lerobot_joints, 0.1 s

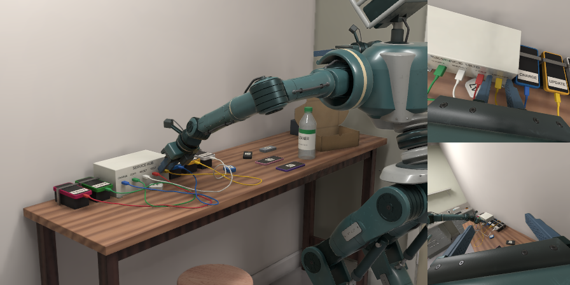R joints 34 26 -5 132 -97 68 -6, 410 -72 372, 38 92 -7, 92 -38 -5, 110. L joints 88 102 -115 98 -112 21 24, 410 607 58, 68 16 -71, 22 -97 -1, 30. Torso joints 274. Base. Camera -1138 1508 599, 79 -56 -25, -58 -82 0
{"right_j1.pos": 33.8, "right_j2.pos": 25.8, "right_j3.pos": -4.8, "right_j4.pos": 131.7, "right_j5.pos": -97.2, "right_j6.pos": 68.3, "right_j7.pos": -6.0, "right_grip.pos": 100, "left_j1.pos": 88.5, "left_j2.pos": 102.5, "left_j3.pos": -114.6, "left_j4.pos": 97.9, "left_j5.pos": -112.1, "left_j6.pos": 21.1, "left_j7.pos": 23.8, "left_grip.pos": 27, "t1.pos": 274.0, "forward.pos": 0.0, "left.pos": 0.0, "turn_left.pos": 0.0}

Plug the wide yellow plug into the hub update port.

{"right_j1.pos": 33.8, "right_j2.pos": 25.8, "right_j3.pos": -4.7, "right_j4.pos": 131.7, "right_j5.pos": -97.2, "right_j6.pos": 68.3, "right_j7.pos": -6.0, "right_grip.pos": 100, "left_j1.pos": 88.5, "left_j2.pos": 102.7, "left_j3.pos": -114.7, "left_j4.pos": 98.2, "left_j5.pos": -112.4, "left_j6.pos": 20.7, "left_j7.pos": 24.1, "left_grip.pos": 27, "t1.pos": 273.9, "forward.pos": 0.0, "left.pos": 0.0, "turn_left.pos": 0.0}
